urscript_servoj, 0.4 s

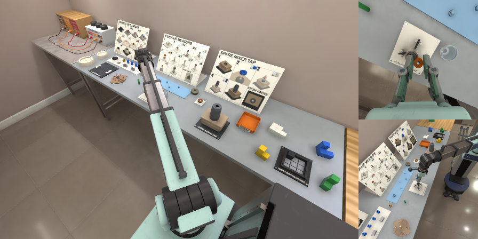R joints 35 97 150 135 -7 -84 -155, 680 -477 121, 12 -22 -97, -87 -49 1, 20. Torso joints 575. Camera 2 108 742, 39 -53 -75, -80 -60 0
servoj([0.6149, 1.7011, 0.150, 0.135, -0.1149, -1.4700, -2.7058])
rq_move(202)
set_torso([0.575])

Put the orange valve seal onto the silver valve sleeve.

servoj([0.5996, 1.6971, 0.156, 0.141, -0.1146, -1.4654, -2.6956])
rq_move(212)
